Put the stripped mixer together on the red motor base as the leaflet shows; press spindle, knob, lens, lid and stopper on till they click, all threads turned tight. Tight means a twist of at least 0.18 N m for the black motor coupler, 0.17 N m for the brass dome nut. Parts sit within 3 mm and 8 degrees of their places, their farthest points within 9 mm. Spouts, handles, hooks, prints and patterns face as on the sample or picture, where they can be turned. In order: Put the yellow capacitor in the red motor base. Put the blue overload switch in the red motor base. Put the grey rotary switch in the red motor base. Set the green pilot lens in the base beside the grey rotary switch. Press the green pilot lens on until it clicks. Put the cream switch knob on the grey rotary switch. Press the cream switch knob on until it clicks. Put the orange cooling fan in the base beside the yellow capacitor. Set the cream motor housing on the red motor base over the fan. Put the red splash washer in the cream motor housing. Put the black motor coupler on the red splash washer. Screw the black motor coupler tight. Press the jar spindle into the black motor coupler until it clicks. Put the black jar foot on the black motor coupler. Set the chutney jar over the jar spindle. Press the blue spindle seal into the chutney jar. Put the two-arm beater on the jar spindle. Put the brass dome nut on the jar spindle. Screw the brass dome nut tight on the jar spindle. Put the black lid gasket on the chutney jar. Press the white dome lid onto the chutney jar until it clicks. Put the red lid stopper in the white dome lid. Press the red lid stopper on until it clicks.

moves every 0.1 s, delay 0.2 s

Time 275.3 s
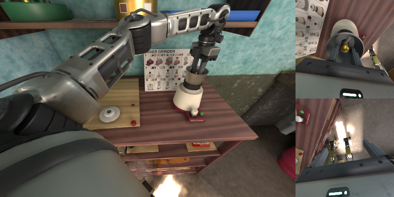C542 R584551268500600500574500433110e612506202 L559561360500600500530500404023e493516333 E542542

L501500499500502500495
L501502499500509500500
L501504500500518500500
L501505500500534500500
L501505499500548500500
L501505499500555500500e501501501
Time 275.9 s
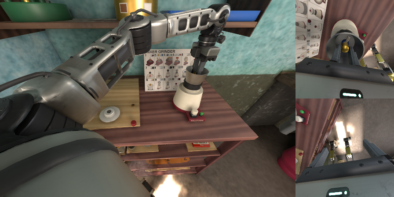C542 R584550268500600500574500433110e612506202 L560561360500600500511500401023e493517333 E542542

L501505499499552501500e501501499
L501505499499533501500
L501505499499513500500
hold
L501505499500501500500
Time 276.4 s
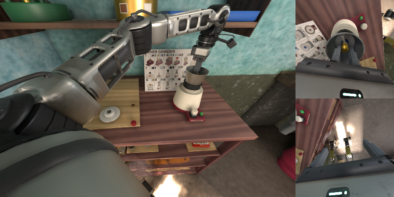C542 R584551268500600500574500433110e612506202 L560561360500600500440500420023e493517333 E542542

hold
hold
L501504499499500500490
L501503499499501500500
L501503498499505500500
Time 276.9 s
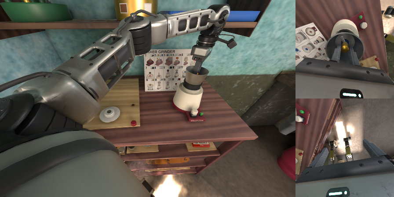C542 R584551268500600500574500433110e612506202 L560561360501600500439501421023e493517333 E542542

L501503498500508500500
L501503498499506500500
hold
hold
L501504499500509501506
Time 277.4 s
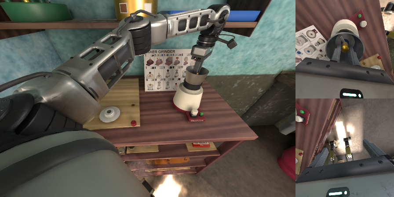C542 R584551268500600500574500433110e612506202 L560561360501600500433501426023e493517333 E542542

L501505499500520501500
L501505499499535500500
L501505499499548500500
L501505498499554500500
L500505498500552500500
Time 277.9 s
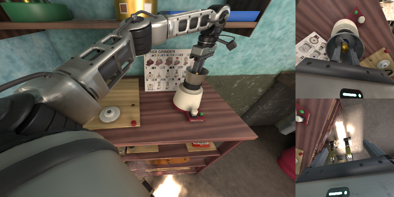C542 R584551268500600500574500433110e612506202 L560561360501600500407501464023e493518333 E542542

L500505498500534500500
L500505498499514501500
hold
hold
L500504498499500500490
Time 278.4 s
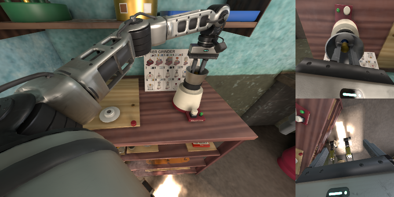C542 R584551268500600500574500433110e612506202 L560561360501600500401500513023e493518333 E542542

L500503498499501500500
L500503498499504501500
L500503498499508501500
hold
L500503498499503500500
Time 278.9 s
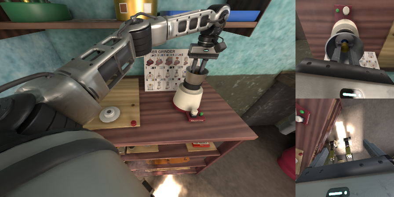C542 R584551268500600500574500433110e612506202 L560561360500600500401500517023e494518333 E542542

hold
hold
L500504498499508501506
L500505498499518500500
L500505498499527500500
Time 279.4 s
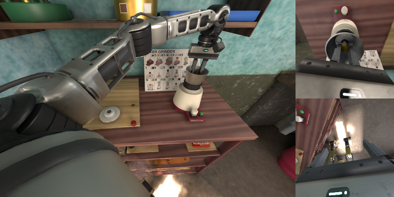C542 R584551268500600500574500433110e612506202 L560561360501600500402500522023e494518333 E542542

L500505499500531501500
L500505499500522501500
hold
L500505499499502500500
hold
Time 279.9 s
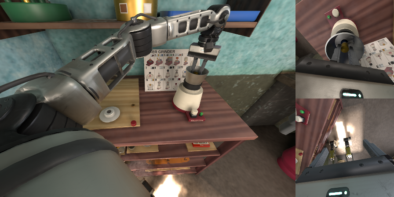C542 R584551268500600500574500433110e612506202 L560562360501600501419500558023e494519333 E542542

L500504499499501501490
hold
L500503499
L499503499499504500500
L499503499500508500500
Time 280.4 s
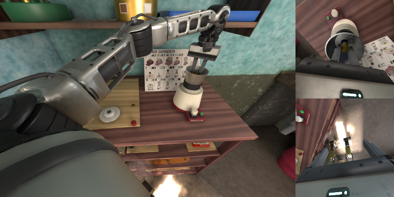C542 R584551268500600500574500433110e612506202 L560562360500600500419500559023e494519333 E542542

hold
hold
L500503499499501501500
hold
hold
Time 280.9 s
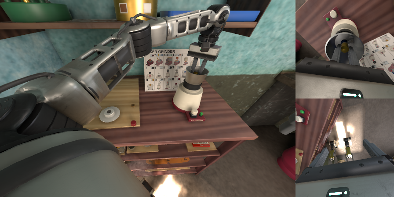C542 R584551268500600500574500433110e612506202 L560562360500600500424500565023e494519333 E542542

L499503499499500500510
hold
hold
L500500500
L500499500500499500500
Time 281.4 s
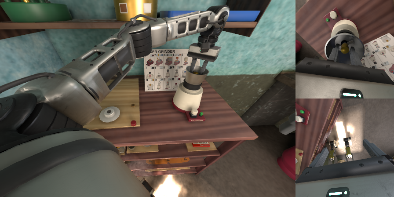C542 R584551268500600500574500433110e612506202 L560562360500600499424501565033e493519333 E542542

L500498500500492500500
L500496500500482500500
L500497500500466500500
L500499500500453501500
L500500500500446501500
L500500500500445500500
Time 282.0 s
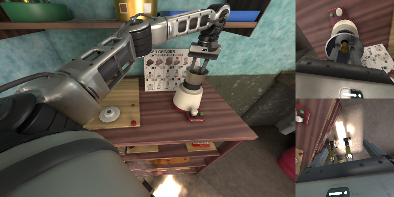C542 R584551268500600500574500433110e612506202 L560561360500600500403500525033e494518333 E542542

L500500500500445500500e499495499
L500500500500445500500
L501500500500444500500
L500501500500445500500
L500500500500445500500
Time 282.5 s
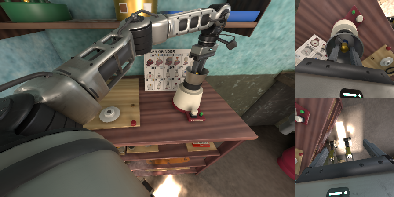C542 R584551268500600500574500433110e612506202 L560561359500600500428500431033e494517333 E542542

L500500500500445500500
L500500500500445500500
L500500500500448500500
L500500500500467500500
L500500500500488500500
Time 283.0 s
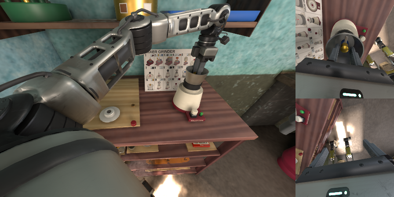C542 R584551268500600500574500433110e612506202 L560561359500600500519500402033e493516332 E542542

L500500500500498500500
hold
hold
L500500500500502500500
L499500501500503500500
hold
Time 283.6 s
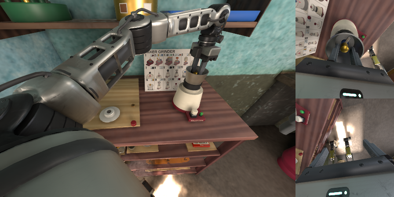C542 R584551268500600500574500433110e612506202 L560561359500600500529500404033e493516332 E542542

hold
hold
L500500500500502500500
L501500500500503500500
hold
L500500499
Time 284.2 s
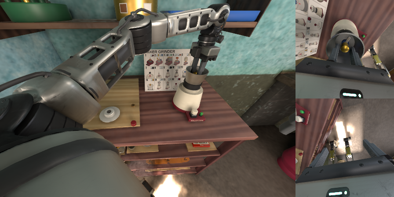C542 R584551268500600500574500433110e612506202 L559561360500600500525500403033e493516333 E542542

hold
hold
L500500501500502500500
L500500501500503500500
hold
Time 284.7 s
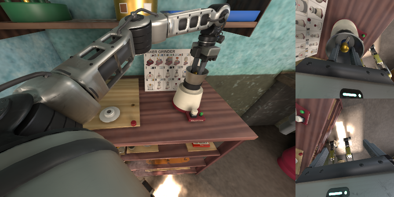C542 R584551268500600500574500433110e612506202 L560561359500600500524500403033e493516333 E542542

hold
L500500500500502500500
L500500499500503500500
hold
hold
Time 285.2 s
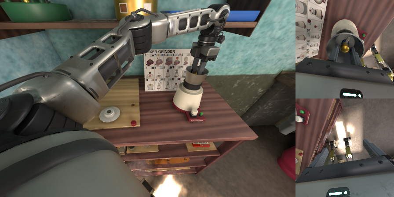C542 R584551268500600500574500433110e612506202 L560561360500600500520500402033e493516333 E542542

hold
L500500500500500500487
hold
hold
hold
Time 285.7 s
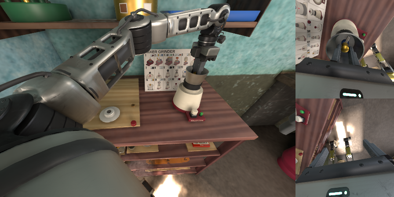C542 R584551268500600500574500433110e612506202 L559561360500600500519500402023e493516333 E542542

L501501500500505500496
L501504500500512500500
L500505500500526500500
L500505500500542500500
L500505500500552500500
L500505500500555500500
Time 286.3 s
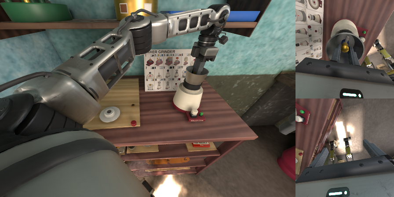C542 R584551268500600500574500433110e612506202 L560561360501600500492500400023e493517333 E542542

L501505499500544501500
L501505499500522501500
hold
L500505499499501500500
hold
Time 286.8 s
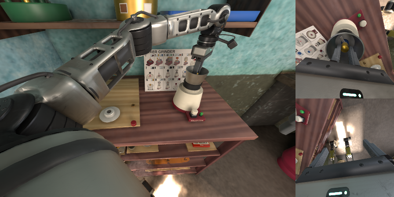C542 R584551268500600500574500433110e612506202 L560561360500600501431501428023e494517333 E542542

hold
L500504499499500500490
L500503499499501500500
L500503499500505500500
L500503499500508501500
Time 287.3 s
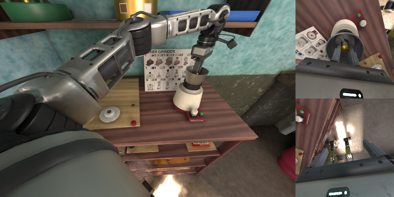C542 R584551268500600500574500433110e612506202 L560561360501600500431501428023e493517333 E542542

L501503499499506501500
hold
L500503499
hold
L500503499499502500506
L500504499500508500500
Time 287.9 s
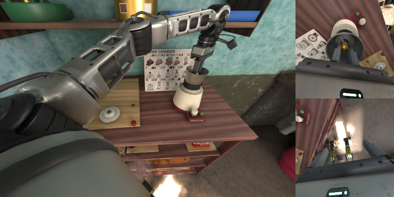C542 R584551268500600500574500433110e612506202 L560561360500600500425500434023e494518333 E542542

L500505499500518500500
L501505499499534500500
L501505499499548501500
L500505499500554501500
L500505499500552500500
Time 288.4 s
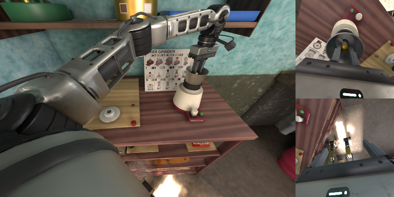C542 R584551268500600500574500433110e612506202 L560561360500600500403500474023e494518333 E542542

L500505499499534500500
hold
hold
hold
L500504499499501501490
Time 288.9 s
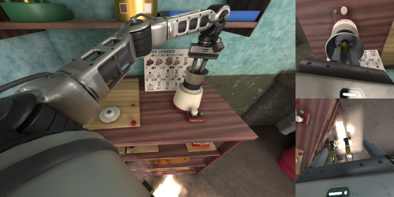C542 R584551268500600500574500433110e612506202 L560561360501600500403501523023e494519333 E542542

L500503499
L500503499500504500500
L500503499500508500500
hold
hold
hold
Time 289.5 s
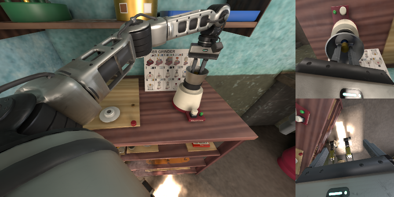C542 R584551268500600500574500433110e612506202 L560561360501600500405500530023e494519333 E542542

L500504499499509500506
L500505499499518500500
L500505499500522501500
L500505499500522501500
L500505499499515500500
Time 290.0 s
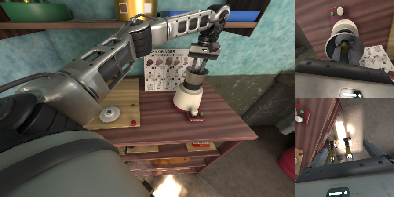C542 R584551268500600500574500433110e612506202 L560561360501600500411501545023e494519333 E542542

hold
hold
L500504499500500501490
L500503499
L500503499499504500500
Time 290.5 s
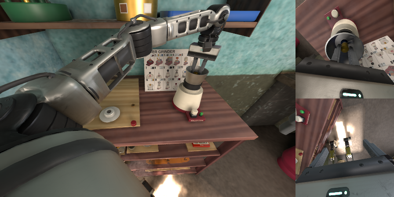C542 R584551268500600500574500433110e612506202 L560561360501600500420500560023e494519333 E542542

L500503499499508500500
hold
hold
L500503499499501500500
hold
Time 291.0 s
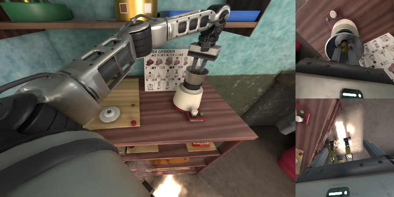C542 R584551268500600500574500433110e612506202 L560561360501600500424500565023e494519333 E542542

hold
L500503499499500501510
hold
L500502500500500500500
hold
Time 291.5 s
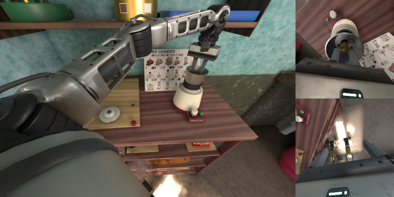C542 R584551268500600500574500433110e612506202 L560562359500600500425500566033e494519333 E542542

L500499500500499500500
L500498500500492500500
L500497500500482500500e499494498
L500498500500468500500
L500499500500455500500
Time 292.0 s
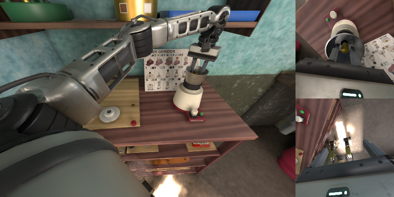C542 R584551268500600500574500433110e612506202 L560562359500600500420500560033e494518333 E542542

L500500500500450500500
L500500500500449500500
L500500500500448500500
L500500500500448500500
L500500500500448500500
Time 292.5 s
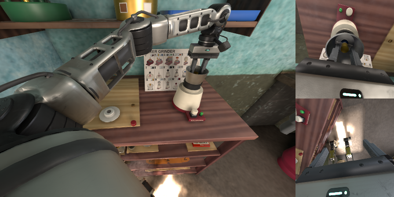C542 R584550268500600500574500433110e612506202 L560561359500600500402500481033e494517333 E542542

L500500500500449500500
L500500500500449500500
L500501500500448500500
L500501500500448500500
L500500500500449500500
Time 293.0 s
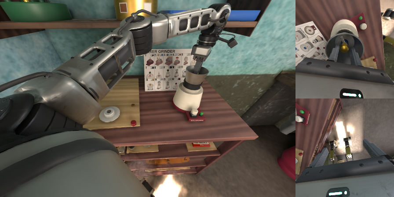C542 R584550268500600500574500433110e612506202 L560561359500600500458500409033e494517332 E542542

L500499500500449500500
L500500500500448500500
L500500500500448500500e499495499
L500500500500448500500
L500500500500449500500
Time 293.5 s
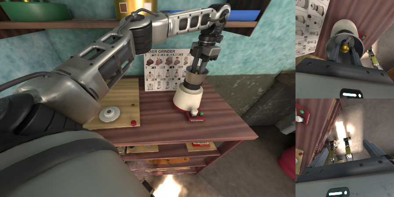C542 R584550268500600500574500433110e612506202 L560561359500600500550499413033e493515332 E542542

L500501500500452500500
L500500500500469500500
hold
hold
hold
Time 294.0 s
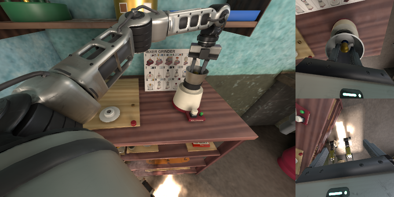C542 R584550268500600500574500433110e612506202 L560561359501600500595499470033e493515332 E542542

L500500500500502500500
L500500500500503500500
hold
hold
L499500500500501500500
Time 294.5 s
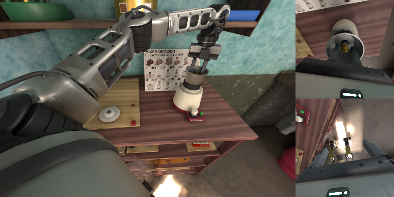C542 R584550268500600500574500433110e612506202 L560561360500600500595500468033e493515332 E542542

L499500500500503500500
hold
hold
L500500500500500500467
hold
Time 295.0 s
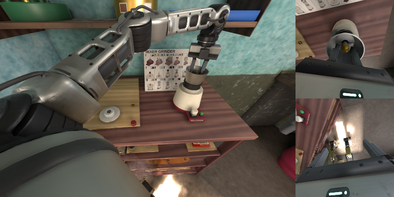C542 R584550268500600500574500433110e612506202 L559561360500600500594500465033e493515332 E542542

hold
hold
L500500501500501500500
L500499501500508500500
L500499500500518500500
L500499500501534500500
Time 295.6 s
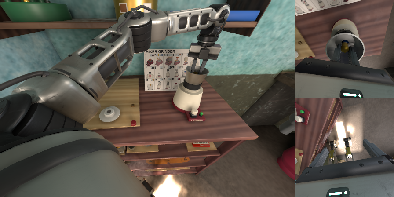C542 R584550268500600500574500433110e612506202 L559561360500600499593499463023e493515332 E542542

L500499500501548500500
L500499500500555500500
L500501500500557500500
L500500500500557500500
L500500500500556500500
